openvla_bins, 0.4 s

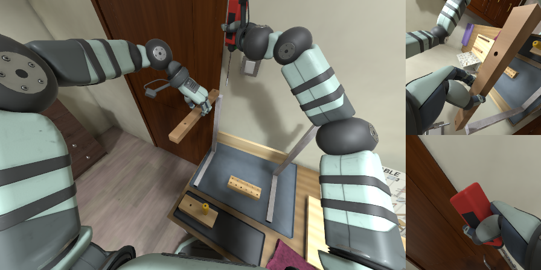R 75 -358 448, -70 -46 55, 71 -55 44, 6, tips 17 28 100, 17 50 102, 4 43 101, -10 51 101. L -12 -84 473, 12 44 89, -89 -35 30, 23, tips 11 -19 104, 19 -54 105, 5 -55 105, -8 -36 47. Base. Head 6 48. Camera 823, 0 -67 -74

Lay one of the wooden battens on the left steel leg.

128 128 128 128 128 128 0 128 128 128 128 128 128 128 128 128 128 128 128 134 123 139 128 128 126 25 128 128 128 128 128 128 128 128 128 128 128 128 128 128 128 128 128
